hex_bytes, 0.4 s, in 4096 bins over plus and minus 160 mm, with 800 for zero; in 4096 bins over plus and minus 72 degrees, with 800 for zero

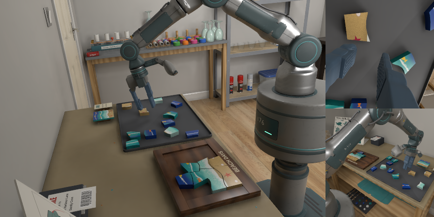R -85 453 1090, 24 97 0, 97 -24 -1, 39. Base. Camera 515, -3 40 92, 100 8 0

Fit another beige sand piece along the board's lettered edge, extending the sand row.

A106D38507FB8476B590B800800800
